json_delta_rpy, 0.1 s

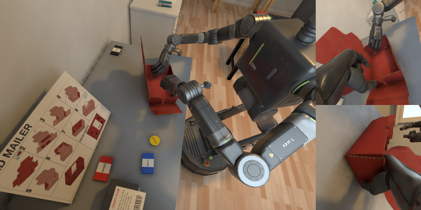R 462 -316 795, 70 1 -71, 0 100 2, 18, tips 15 30 124, 21 65 125, 4 62 126, -13 59 122, -28 58 109. L 441 -68 908, 4 -22 -97, -18 96 -22, 26, tips 15 -18 124, 15 -75 125, 7 -44 74, -10 -40 66, -21 -39 60. Base. Camera 651 392 1503, -19 -53 -83, -98 18 10

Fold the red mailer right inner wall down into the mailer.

{"right": {"position": {"x": 0.3, "y": 0.1, "z": 0.5}, "rotation": {"roll": 0.4, "pitch": -0.1, "yaw": 0.4}, "grip": 0.00, "thumb": {"thumb_x": 0.1, "thumb_y": 3.0, "thumb_z": -1.7}, "index": {"index_x": -0.1, "index_y": -2.4, "index_z": -1.0}, "middle": {"middle_x": 0.1, "middle_y": -2.2, "middle_z": -1.1}, "ring": {"ring_x": 0.3, "ring_y": -2.0, "ring_z": -1.4}}}
